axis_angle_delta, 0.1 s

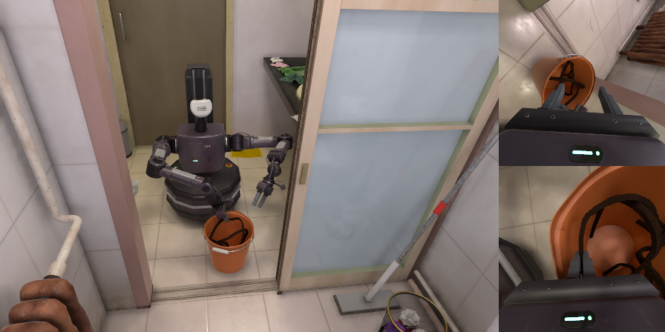R 447 132 233, -5 39 -92, 100 -4 -8, 4. L 535 287 416, 48 -49 -73, 51 -52 69, 66. Camera 1818 22 1556, -82 13 -56, 13 99 4

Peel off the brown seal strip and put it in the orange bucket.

right position: -0.1 0.4 -0.8; rotation: -0.80 0.03 -0.60 5.8; gripper: 0.0
left position: 0.0 0.0 0.0; rotation: 0.80 -0.46 0.39 0.1
